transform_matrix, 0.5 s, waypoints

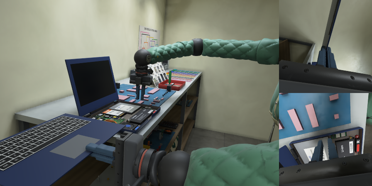R 779 -10 60, 1 0 -100, -100 0 -1, 15. L 654 613 89, 100 0 0, 0 0 100, 3. Base. Camera 392 999 343, 35 -91 -23, -93 -37 6
right matrix: 0.005 -1.000 0.006 0.779 -1.000 -0.005 0.002 -0.010 -0.002 -0.006 -1.000 0.060; gripper: 0.015
left matrix: 0.000 0.003 1.000 0.654 1.000 0.001 0.000 0.613 -0.001 1.000 -0.003 0.089; gripper: 0.003
base: 0.000 0.000 0.000

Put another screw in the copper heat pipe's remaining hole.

right matrix: 0.004 -1.000 0.001 0.756 -1.000 -0.004 -0.001 -0.208 0.001 -0.001 -1.000 0.060
left matrix: -0.001 -0.007 1.000 0.654 1.000 0.002 0.001 0.613 -0.002 1.000 0.007 0.090; gripper: 0.000
